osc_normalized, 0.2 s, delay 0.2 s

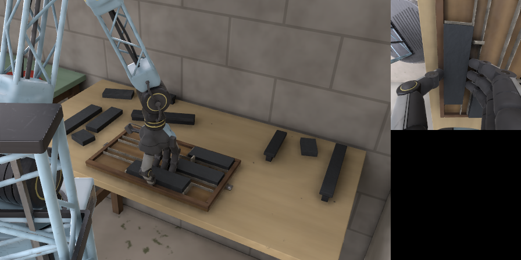R 356 -270 47, 4 -2 -100, 89 -46 5, 52, tips 0 -39 176, 30 36 178, 0 36 179, -30 36 179. Base. Camera -620 -352 836, 84 -3 -54, -2 -100 2

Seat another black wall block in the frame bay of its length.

[0.000, 0.000, 0.000, 0.000, 0.000, 0.000, 0.21, 0.000, -0.035, 0.001, 0.000, 0.030, 0.002, 0.000, 0.030, 0.002, 0.000, 0.033, 0.002, 0.000, 0.000, 0.000]
